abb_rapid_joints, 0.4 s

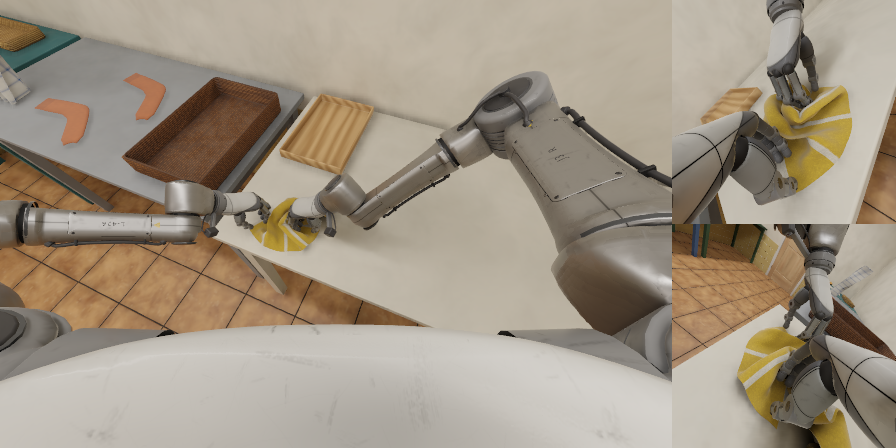R joints 78 27 -119 104 10 -25 79, 477 94 20, 1 1 -100, 30 95 1, 30, tips 15 28 134, 25 73 135, 6 74 135, -11 74 132. L joints 46 72 -93 118 24 -20 41, 497 249 20, 1 -1 -100, -61 80 -1, 29, tips 15 -28 134, 25 -74 135, 7 -74 135, -11 -75 131. Torso joints 793. Base. Head 0 60. Camera 122 2 674, 49 0 -87, 0 -100 0
T_ROB_R: MoveAbsJ [78.1,26.6,-118.6,104.2,9.9,-24.6,78.6], vmax, fine, tool0;
T_ROB_R: g_MoveTo 29.8;
T_ROB_R: Set_thumb [14.8,27.6,134.4];
T_ROB_R: Set_index [24.7,73.4,135.0];
T_ROB_R: Set_middle [6.5,73.7,135.4];
T_ROB_R: Set_ring [-11.2,73.9,131.7];
T_ROB_L: MoveAbsJ [45.8,71.9,-92.5,117.7,23.9,-19.6,41.0], vmax, fine, tool0;
T_ROB_L: g_MoveTo 29.3;
T_ROB_L: Set_thumb [14.9,-28.1,133.8];
T_ROB_L: Set_index [24.7,-73.6,135.4];
T_ROB_L: Set_middle [6.6,-73.7,135.0];
T_ROB_L: Set_ring [-11.2,-74.6,131.3];
Set_torso [792.9];
Set_base [0.0,0.0,0.0];
Set_head [0.1,60.3];

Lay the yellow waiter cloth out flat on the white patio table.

T_ROB_R: MoveAbsJ [77.6,26.3,-118.5,103.6,9.8,-24.5,78.5], vmax, fine, tool0;
T_ROB_R: Set_thumb [14.7,28.0,134.5];
T_ROB_R: Set_index [24.7,73.3,134.9];
T_ROB_R: Set_middle [6.5,73.8,135.4];
T_ROB_L: MoveAbsJ [45.3,71.5,-92.3,117.1,23.6,-19.4,41.0], vmax, fine, tool0;
T_ROB_L: g_MoveTo 29.2;
T_ROB_L: Set_thumb [15.2,-27.8,133.9];
T_ROB_L: Set_index [24.7,-73.1,134.7];
T_ROB_L: Set_middle [6.6,-73.6,135.0];
Set_base [0.0,0.1,0.0];
Set_head [0.0,60.3];
